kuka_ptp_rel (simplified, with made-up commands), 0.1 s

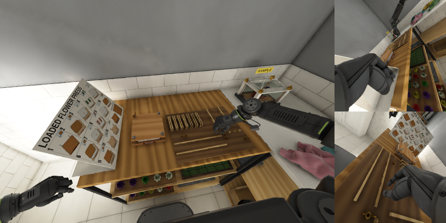R joints 67 81 -86 100 121 -57 -76, 420 -345 887, 0 1 -100, 21 98 1, 5, tips 13 26 105, 13 52 105, 5 37 62, -8 34 56, -18 33 50. L joints 86 118 -121 127 145 -41 -100, 266 318 907, 20 -34 -92, -46 80 -39, 0, tips 17 -37 68, 15 -40 104, 5 -37 63, -9 -34 56, -19 -33 51. Torso joints 725. Base. Head -10 46. Camera 131 -14 1396, 69 -12 -72, -17 -99 0

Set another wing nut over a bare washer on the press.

R: PTP_REL {A1 -0.62, A2 0.16, A3 0.27, A4 -1.95, A5 0.65, A6 -2.24, A7 -4.13}
R: GRIP(5.3)
L: GRIP(0.5)
